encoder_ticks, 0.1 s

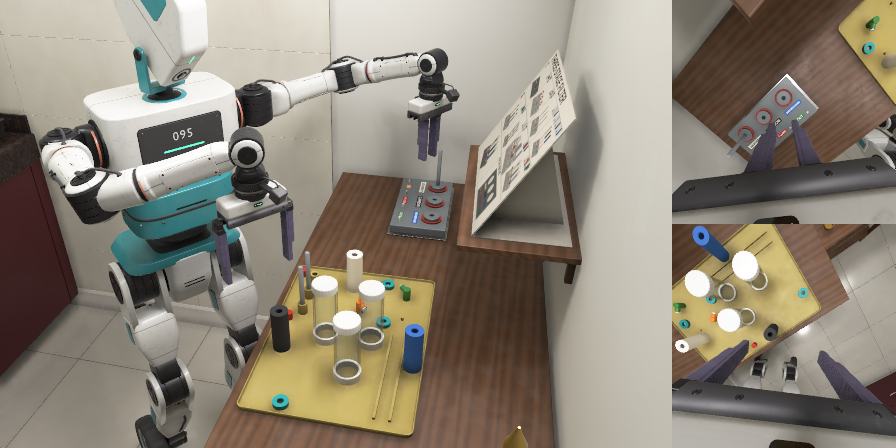R joints 95 7 -75 69 -91 107 -117, 508 -15 252, 0 0 -100, 0 -100 0, 128. L joints 91 99 -73 86 88 -108 -8, 293 640 230, 0 1 -100, 10 -99 -1, 30. Torso joints 387. Base. Camera 1443 -470 985, -70 48 -53, 58 82 -1
3131,2130,1198,2836,1015,3263,713,128,3082,3177,1219,3022,3050,823,1956,30,387,0,0,2048

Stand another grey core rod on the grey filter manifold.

3131,2131,1198,2837,1015,3263,713,128,3071,3153,1221,3104,3086,832,2069,30,387,0,0,2048
